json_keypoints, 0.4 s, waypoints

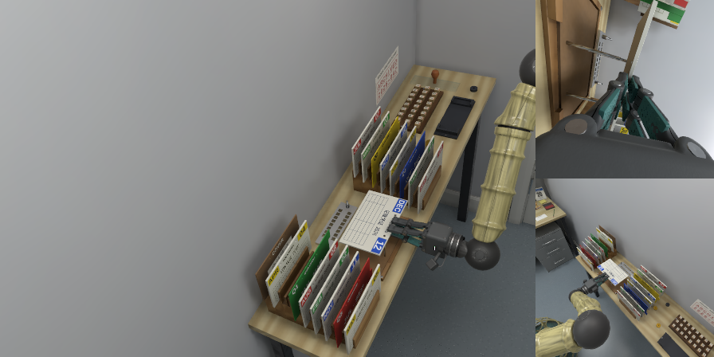R 725 -139 102, 100 -1 -1, 1 0 100, 4. Base. Camera 367 791 1317, 46 -55 -70, -85 -49 -17
{"arm": {"points": [604.6, -137.8, 103.1, 724.4, -138.9, 89.3, 724.7, -139.0, 113.8]}, "base": [0.0, 0.0, 0.000]}

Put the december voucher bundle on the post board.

{"arm": {"points": [604.8, -137.4, 93.9, 724.4, -139.6, 80.2, 725.0, -139.6, 100.5]}, "base": [-0.1, 0.0, 0.000]}
